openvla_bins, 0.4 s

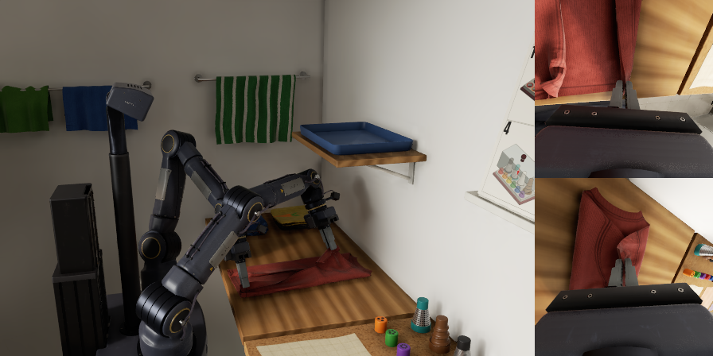R 206 219 1596, 35 93 -4, 54 -24 -81, 4. L -66 309 1457, 21 97 -7, 28 -13 -95, 5. Base. Camera 729, -1 -96 -27

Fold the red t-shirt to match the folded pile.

123 152 149 111 107 121 14 127 134 133 120 127 122 14 128 128 128
